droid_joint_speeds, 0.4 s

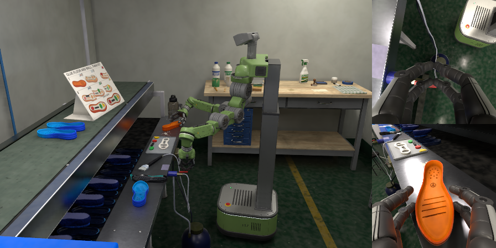R joints 13 -1 48 52 94 -104 45, 607 -93 30, 34 82 -46, 92 -38 0, 65, tips 18 -45 147, 18 36 146, -18 44 147, -18 -44 146. L joints 64 28 51 19 78 -150 18, 351 611 15, 11 -36 -93, -96 -28 0, 0, tips 18 6 146, 18 -7 146, -18 -8 147, -18 5 145. Torso joints 582. Base. Camera -43 2258 869, 22 -92 -33, -97 -23 -1

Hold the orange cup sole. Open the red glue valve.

[0.05, 0.01, -0.10, -0.05, 0.21, 0.07, -0.18, 0.48, 0.000, 0.000, 0.000, 0.000, 0.000, 0.000, 0.000, 0.000, 0.000, 0.000, 0.000, 0.000, 0.00, 0.02, 0.22, -0.19, 0.10, -0.11, 0.11, 1.00, 0.000, 0.000, 0.000, 0.000, 0.000, 0.000, 0.000, 0.000, 0.000, 0.000, 0.000, 0.000, 0.001, 0.000, 0.000, -0.003]
